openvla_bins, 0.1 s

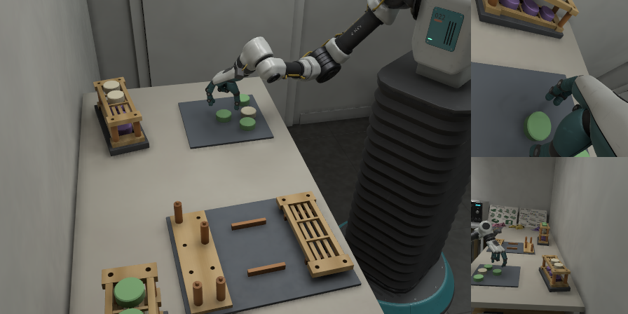R -38 -173 1592, -1 79 61, -93 -24 29, 71, tips 15 3 124, 24 90 126, 6 90 125, -10 40 66, -21 39 60. Base. Camera 912, 1 -79 -61

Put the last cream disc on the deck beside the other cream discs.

128 128 128 128 128 128 189 128 128 128 128 128 128 128 128 128 128 128 128 128 128 128 131 141 124
